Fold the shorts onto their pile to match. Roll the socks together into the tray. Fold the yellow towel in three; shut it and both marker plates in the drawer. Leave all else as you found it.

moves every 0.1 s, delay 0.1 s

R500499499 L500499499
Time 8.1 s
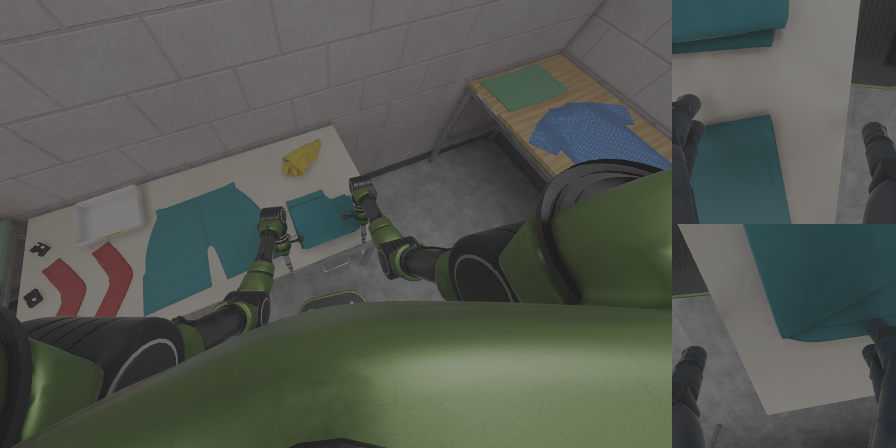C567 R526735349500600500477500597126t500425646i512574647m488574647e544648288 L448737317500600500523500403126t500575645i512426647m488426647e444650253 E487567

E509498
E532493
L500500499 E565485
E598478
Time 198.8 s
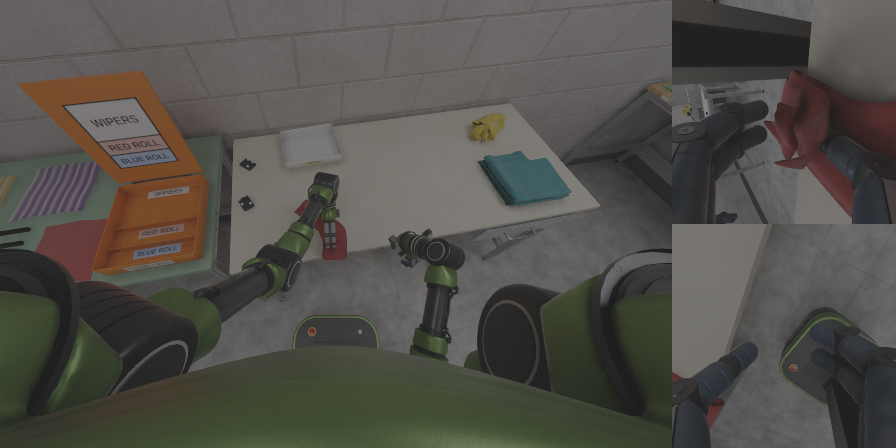C561 R557689322498599514565512425042t500470645i512529647m488529647e548649219 L494698337507554416495584554026t500522645i512479646m488479646e462638294 E500562

L499487511515499501500
L500486503518500502500
L501486498519499502500
L502488494519499502500
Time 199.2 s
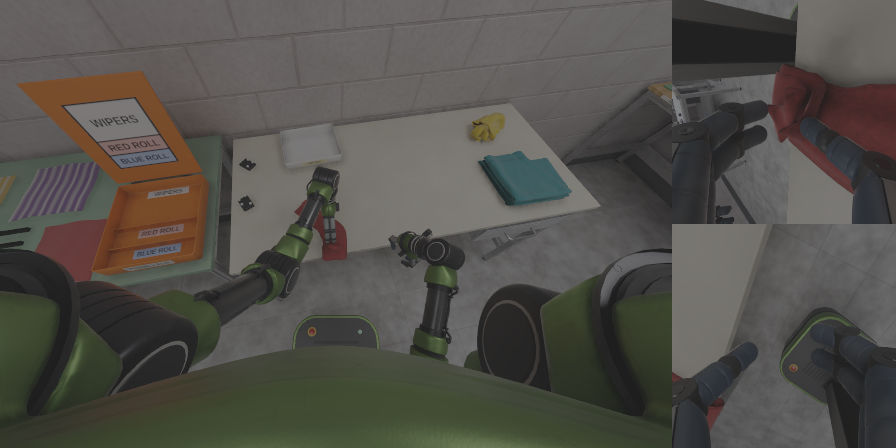C561 R557689322498599514565512425042t500470645i512529647m488529647e548649219 L494694340507570429493571570026t500522645i512479646m488479646e461643287 E500562

L501492495513499501500
L500496497506500501500
hold
hold
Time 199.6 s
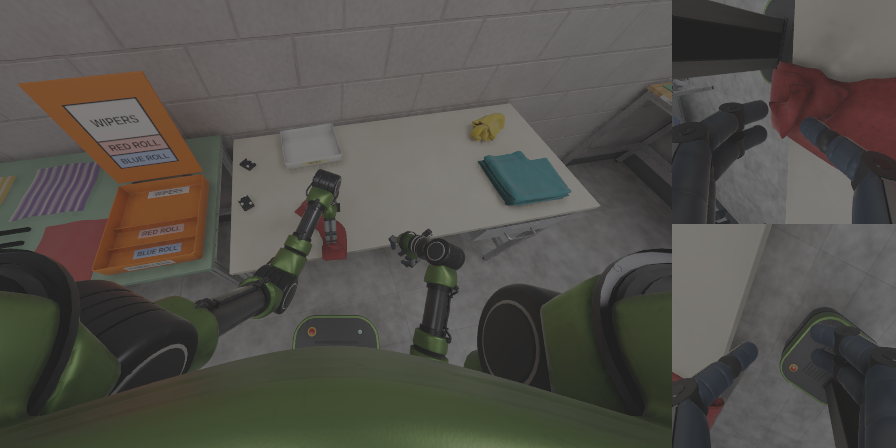C561 R557689323498599514565512425042t500470645i512529647m488529647e548649219 L495692340506578438491563577026t500522645i512479646m488479646e460646281 E500562

hold
hold
L501496496508499501500t500505500i500495500m500495500
L503493492515499501500t500513500i500487500m500487500
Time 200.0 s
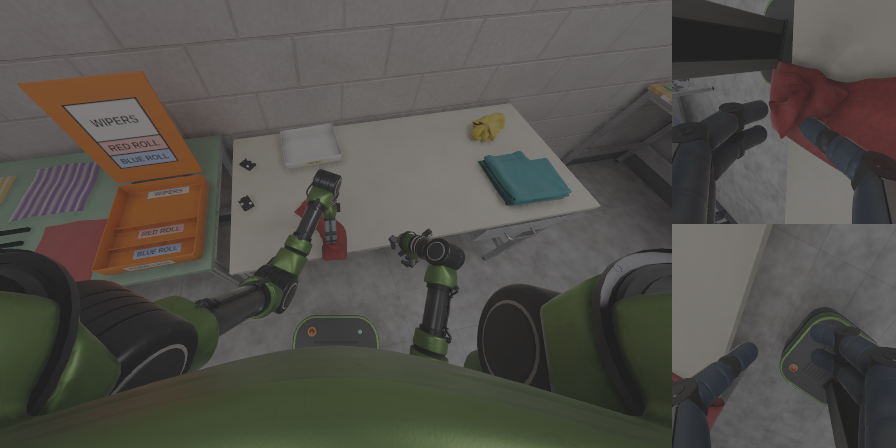C561 R557689322498599514565512425042t500470645i512529647m488529647e548649219 L495692339506579439491561579028t500523645i512478647m488478646e459646280 E500562

L504491489520499502500t500521500i500479500m500479500
L503491488520499502500
L502493488520499502500t500510500
L502495488520499502500
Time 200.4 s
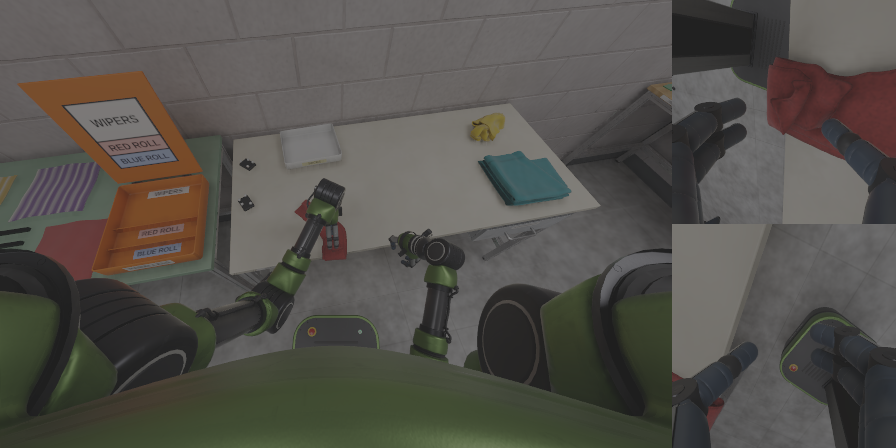C561 R557689323498599514565512425042t500470645i512529647m488529647e548649219 L496689336505592461488540591067t500543645i512459647m488459646e456650268 E500562

L502497488521499502500
L502499488521498503500
L502500487520498503500
L502500487520499503500
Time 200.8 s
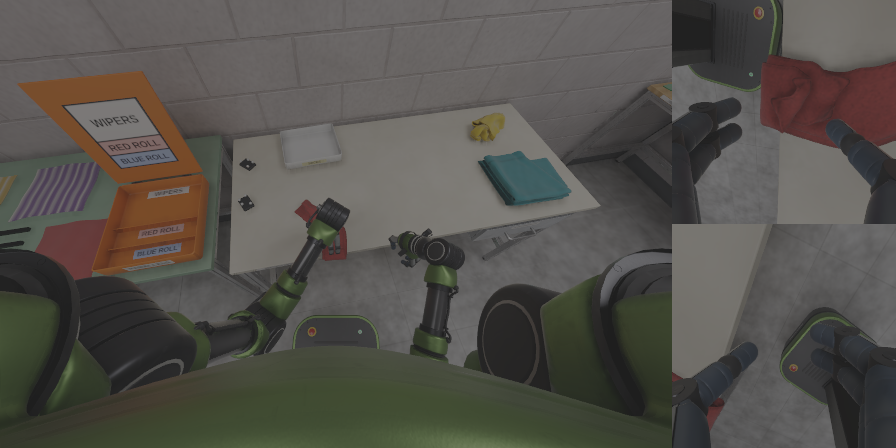C561 R557689323498599514565512425042t500470645i512529647m488529647e548649219 L497689333502599486486514598069t500544645i512457647m488458646e451653255 E500562

L502500486520499503500
L502500486520499503500
L502500485521499503500
L502501485521499503500
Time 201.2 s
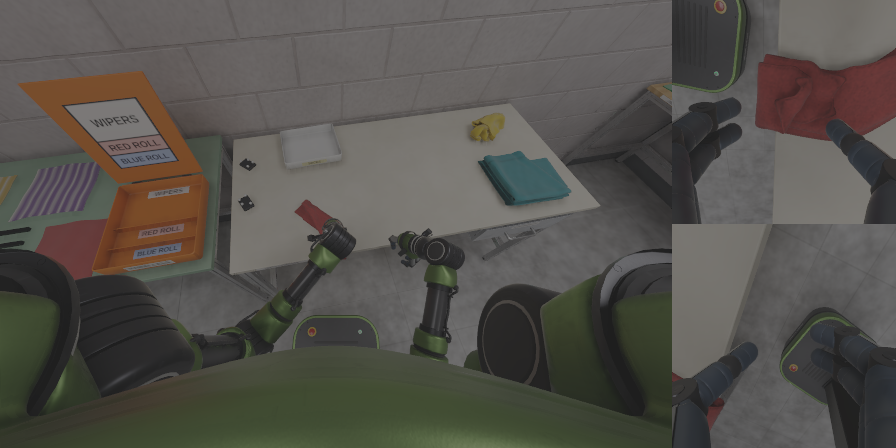C561 R557689323498599514565512425042t500470645i512529647m488529647e548649220 L498689329497599511484489598070t500544645i512457647m488457646e443653245 E500562

L502501485521499503500
L502502485520499503500
L502502485520499503500
L502503486520499503500
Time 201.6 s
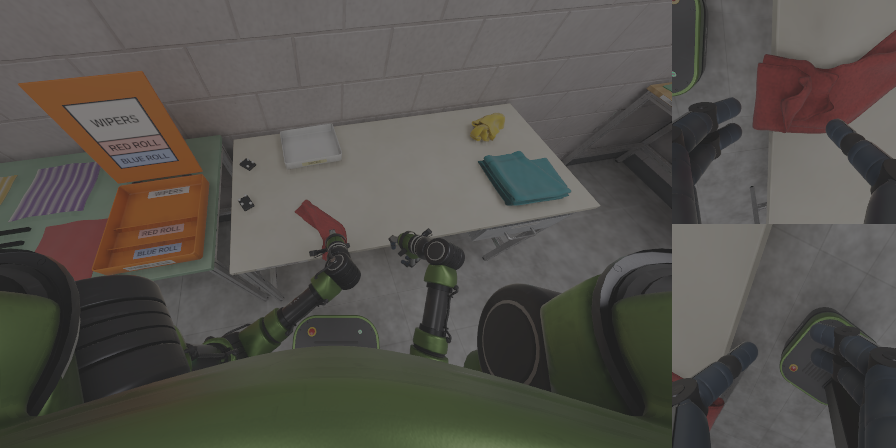C561 R557689323498599514565512425042t500470645i512529647m488529647e548649220 L499690324493593536484464592070t500544645i512457647m488457646e435653240 E500562

L502503486520500503500
L502504485520500503500
L502506484520500503500
L502508483521500504500
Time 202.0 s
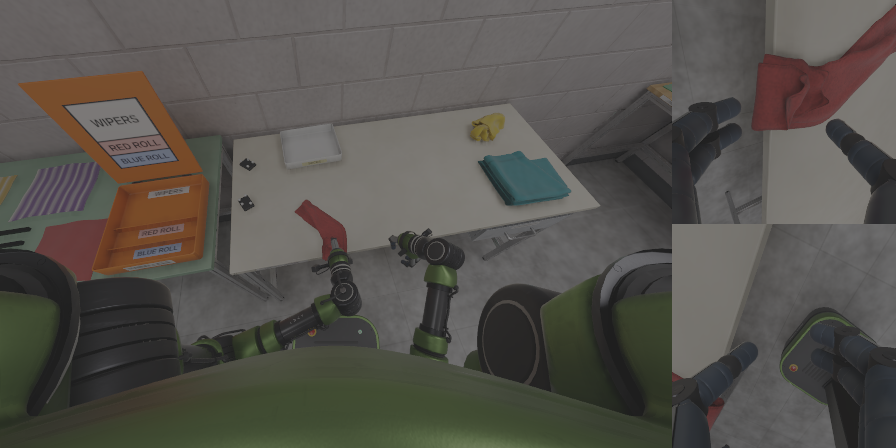C561 R557689323498599514565512425042t500470645i512529647m488529647e548649220 L499691320489581558485441580070t500544645i512457647m488457646e429652240 E500562

L503511484521500504500
L503512485520500503500
L502513488520500503500
L501514491520500503500
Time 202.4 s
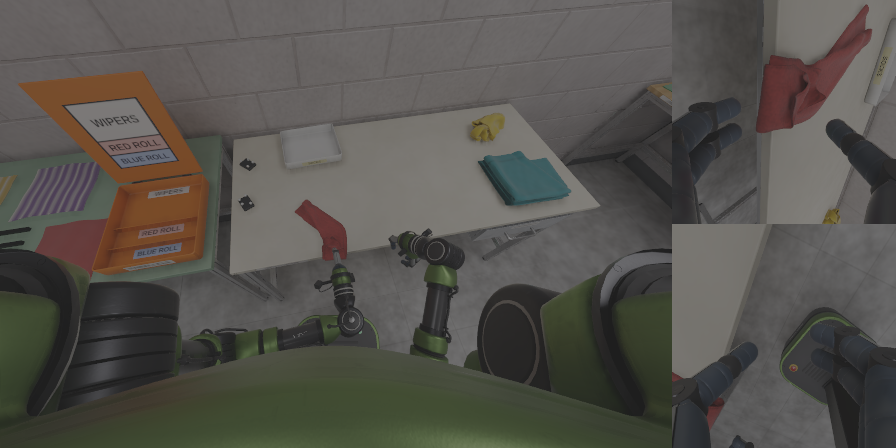C561 R557689323498599514565512425042t500470645i512529647m488529647e548649220 L500695315486560578489420559070t500544645i512457647m488457646e429652243 E500562

L501516494518500503500
L501518497516500503500
L500521499514500503500
L500522500513500503500
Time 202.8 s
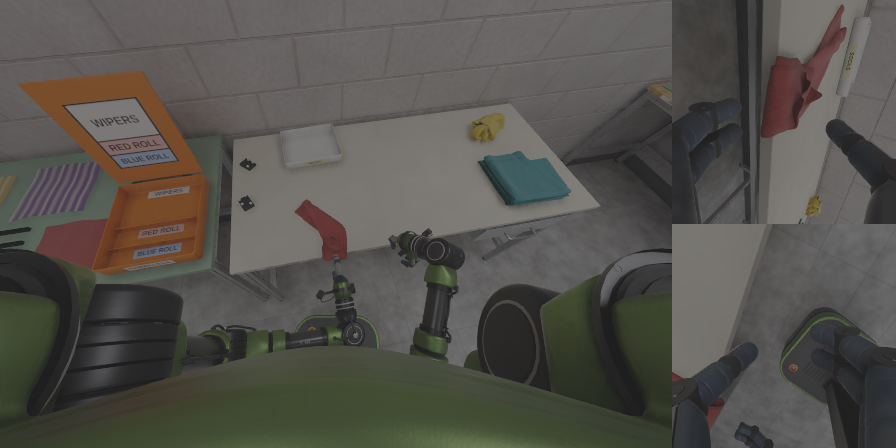C561 R557689323498599514565512425042t500470645i512529647m488529647e548649220 L501700314484544588492410544070t500544645i512457647m488457646e435653245 E500562

L500516500
L500507500
L499501500501500500500
L499500500
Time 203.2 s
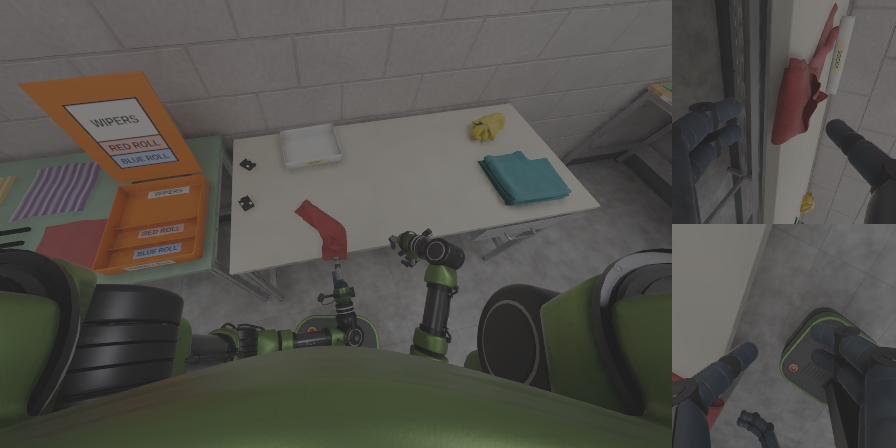C561 R557689323498599514565512425042t500470645i512529647m488529647e548649220 L500704314483537591493407537070t500544645i512457647m488457646e439653246 E500562

hold
hold
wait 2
L499500503
L498500508
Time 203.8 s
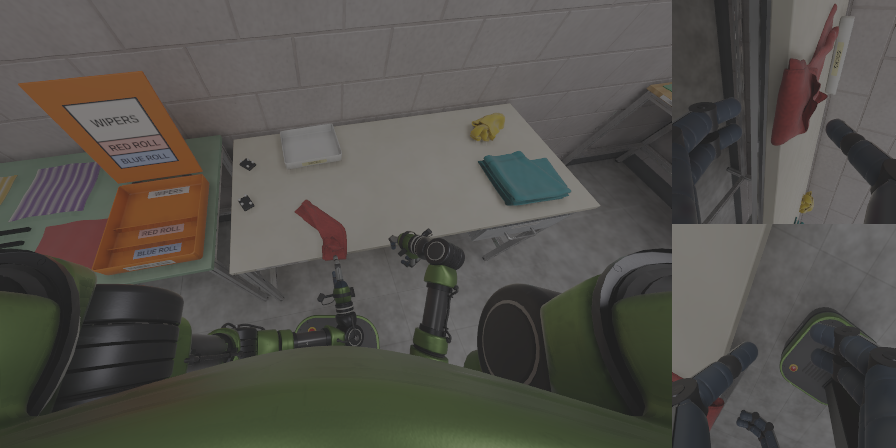C561 R557689323498599514565512425042t500470645i512529647m488529647e548649220 L500704314483537591493407537070t500544645i512457647m488457646e439653246 E500562

L497500511
L497500512
L497499513
L497499514
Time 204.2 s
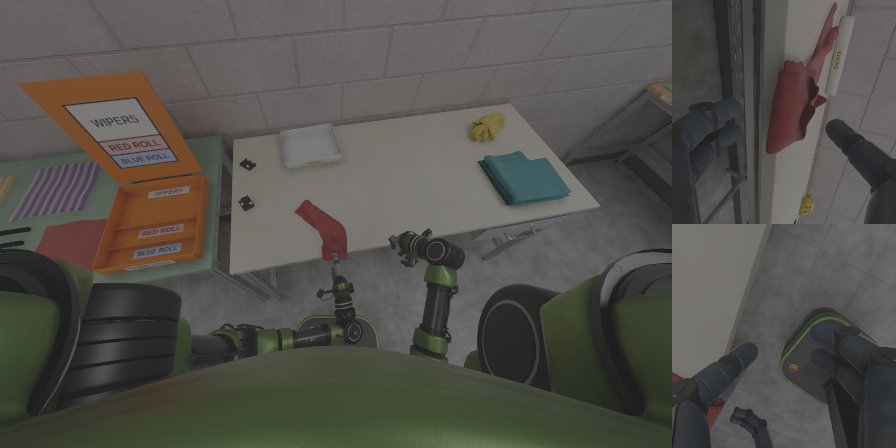C561 R557689323498599514565512425042t500470645i512529647m488529647e548649220 L499704319483537591493407537070t500544645i512457647m488457646e439653245 E500562

L497499515
L497500515499500500500
L498498515
L497495514
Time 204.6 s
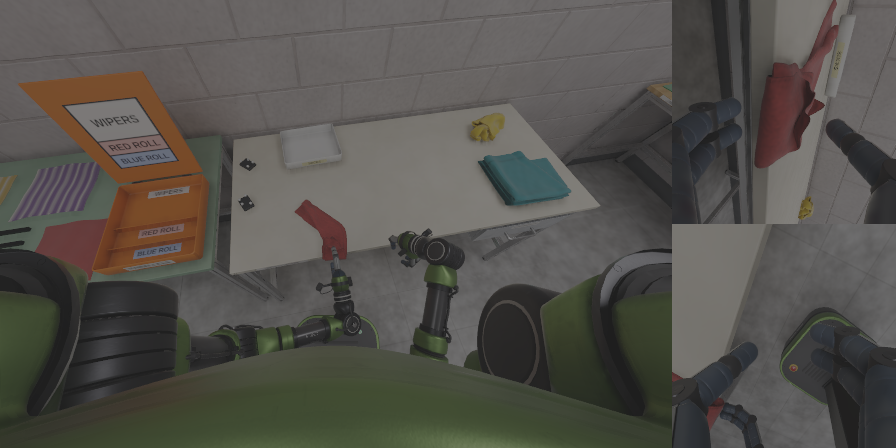C561 R557689323498599514565512425042t500470645i512529647m488529647e548649220 L498704325483538591493408538070t500544645i512457647m488457646e440653245 E500562

L498492510
L498491506
L499489502
L499488500
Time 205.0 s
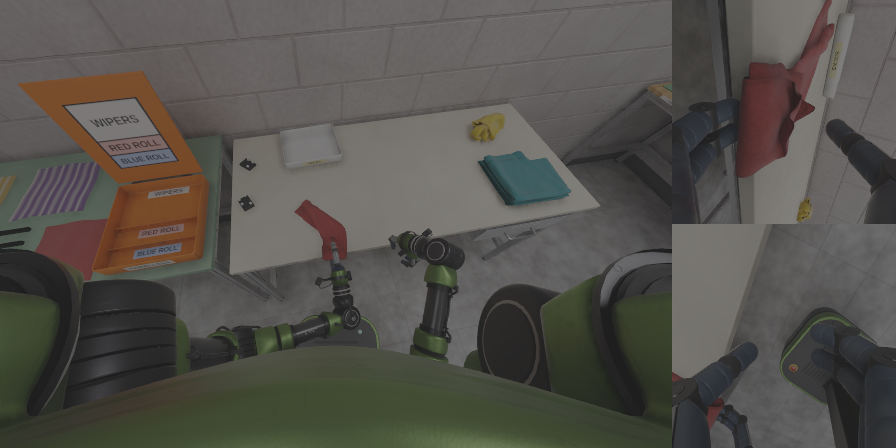C561 R557689323498599514565512425042t500470645i512529647m488529647e548649220 L498701328483538591493408538070t500544645i512457647m488457646e438653244 E500562

L500491500
hold
hold
hold
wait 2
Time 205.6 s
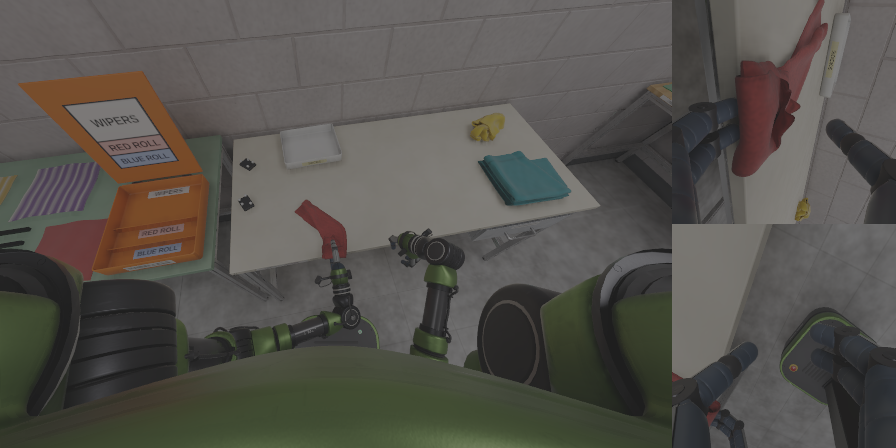C561 R557689323498599514565512425042t500470645i512529647m488529647e548649220 L498699328483538591493408538070t500544645i512457647m488457646e437653244 E500562

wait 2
L500501499501500500500t500495500i500505500m500505500
L500502498
L500503498t500495500i500505500m500505500
L500503498501500499500t500495500i500505500m500505500
L500503498t500495500i500505500m500505500
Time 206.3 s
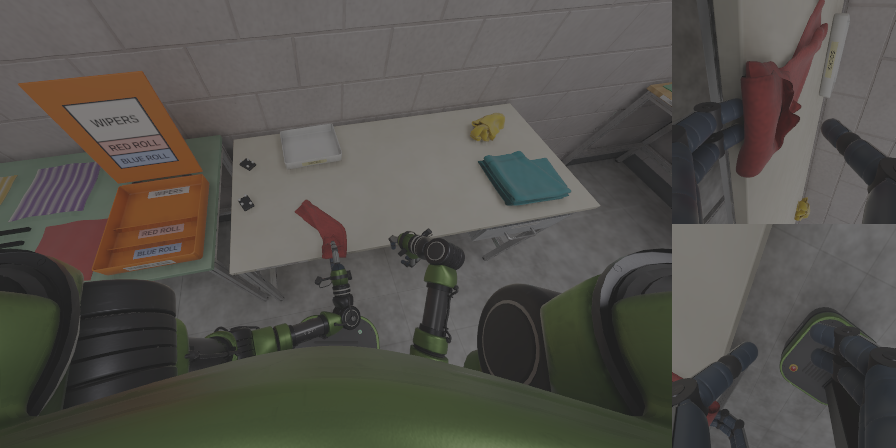C561 R557689323498599514565512425042t500470645i512529647m488529647e548649220 L498700327483537591493407537060t500539645i512462647m488462646e438653244 E500562

L500503498t500495500i500505500m500505500
L500502498t500495500i500505500m500505500
L500502498t500495500i500505500m500505500
L500503498t500495500i500505500m500505500
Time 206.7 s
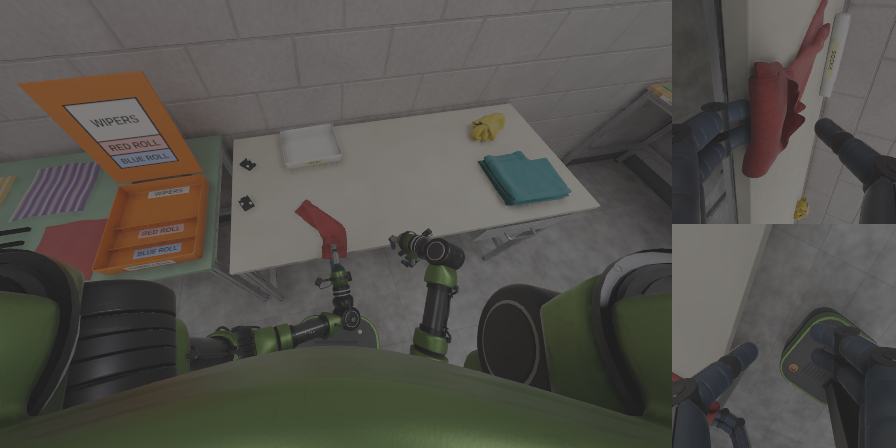C561 R557689323498599514565512425042t500470645i512529647m488529647e548649220 L498701327484537591493407536048t500533645i512468647m488468646e439653244 E500562

L500503498t500495500i500505500m500505500
L501503498t500495500i500505500m500505500
L501503498t500495500i500505500m500505500
L500503498t500495500i500505500m500505500
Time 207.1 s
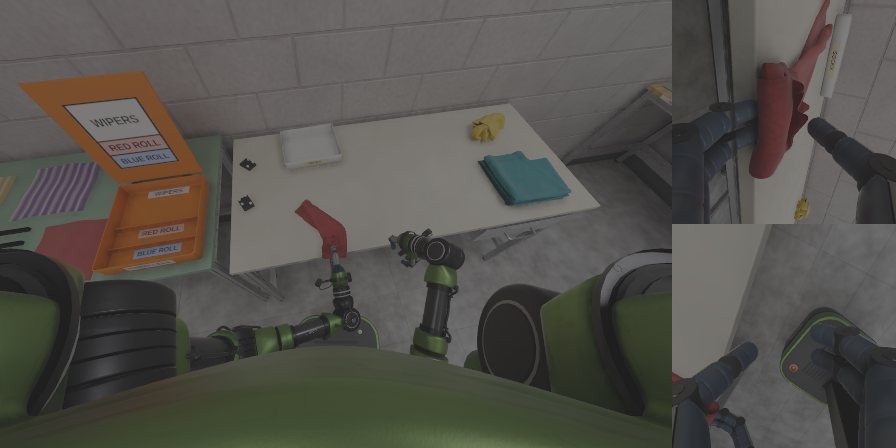C561 R557689323498599514565512425042t500470645i512529647m488529647e548649220 L498702326484537591493407536036t500527645i512474647m488474646e439653245 E500562

L500503498t500495500i500505500m500505500
L500503498t500495500i500505500m500505500
L500503498t500495500i500505500m500505500
L500503498t500495500i500505500m500505500
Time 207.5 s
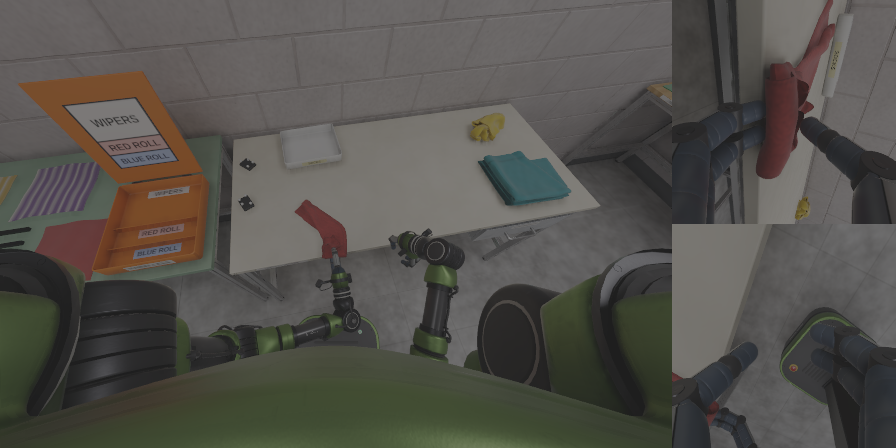C561 R557689323498599514565512425042t500470645i512529647m488529647e548649220 L498704326484537591493407536023t500520645i512480647m488480646e440653245 E500562

L500503498t500495500i500505500m500505500
L500503498t500495500i500505500m500505500
L500503498t500495500i500505500m500505500
L500503498t500495500i500505500m500505500
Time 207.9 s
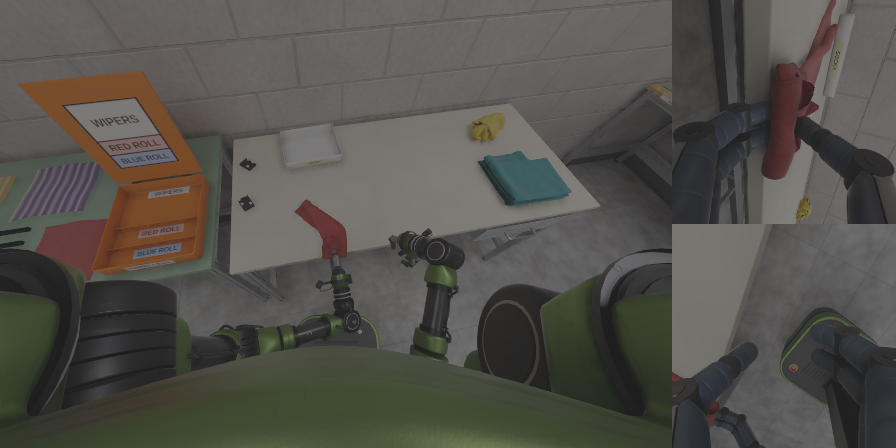C561 R557689323498599514565512425042t500470645i512529647m488529647e548649220 L498705325484537591493407536013t500515645i512485647m488485647e441653245 E500562

L500503498t500495500i500505500m500505500
L500503498t500495500i500506500m500505500
L500502498t500494500i500506500m500506500
Lt500493499i500507499m500506499
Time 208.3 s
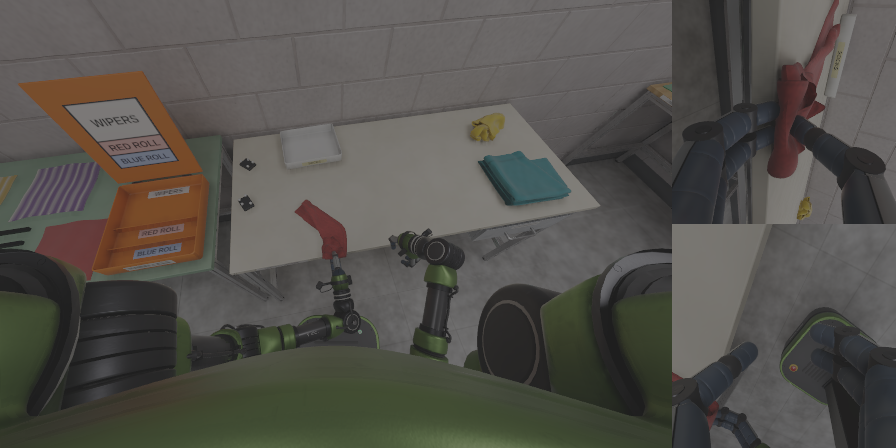C561 R557689323498599514565512425042t500470645i512529647m488529647e548649220 L499706325484537591493407536006t500511646i512489648m488489647e441653245 E500562

L499501499t500498499i500508499m500508499
Li500509498
Lt500488495i500509496m500508496
Lt500475488i500517491m500517491
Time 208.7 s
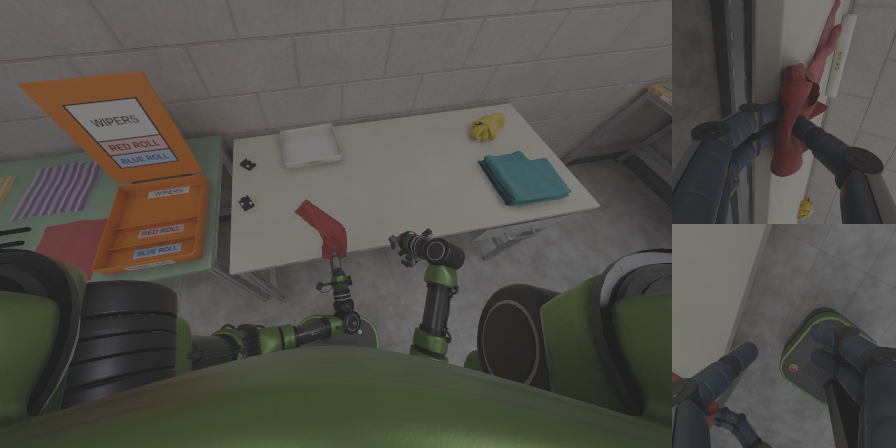C561 R557689323498599514565512425042t500470645i512529647m488529647e548649220 L498706325484537591493407536003t500512647i512492648m488491648e441653245 E500562

L500499499t500465478i500525485m500525485
Lt500464476i500528483m500527484
hold
Li500527484
Lm500527485
hold
L500500498
L499500492
L499499485499500501500
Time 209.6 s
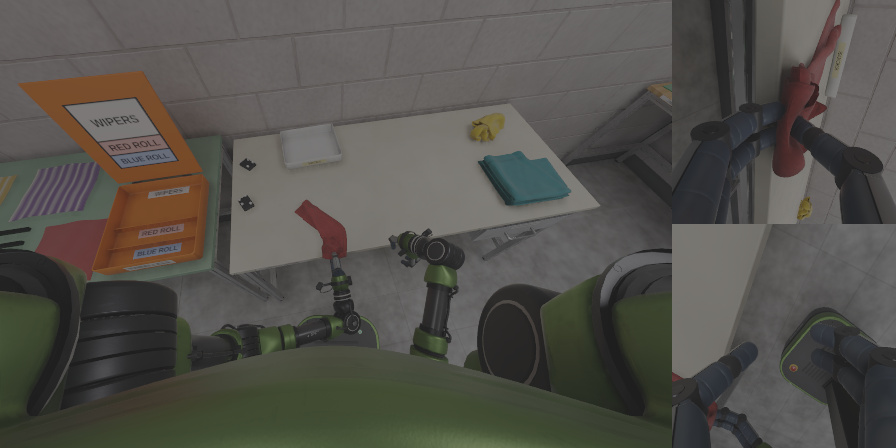C561 R557689323498599514565512425042t500470645i512529647m488529647e548649220 L498706324483537591493407536002t500510646i512492647m488491647e441653245 E500562

L499498479
L499498478
L498498477498500500500
L498496476496500500500
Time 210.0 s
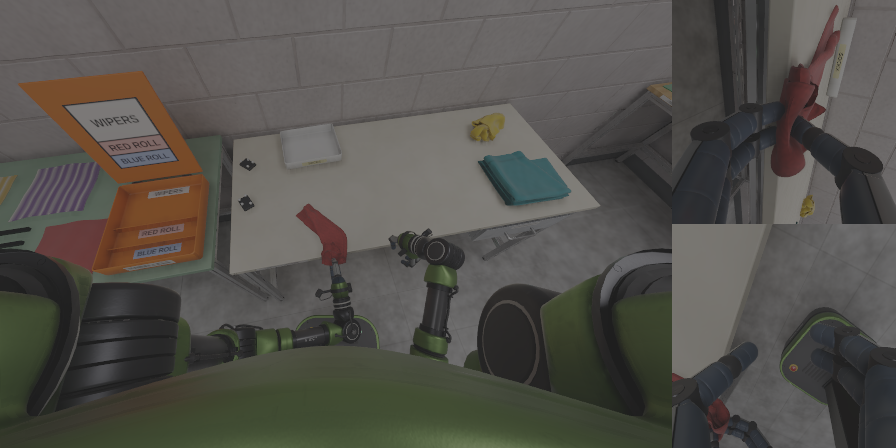C561 R557689323498599514565512425042t500470645i512529647m488529647e548649220 L498706316483538591493407537002t500510646i512492647m488491647e438653245 E500562

L499495476494500499500
L498493477493500499500
L499492483491500498500
L498490490488500498500
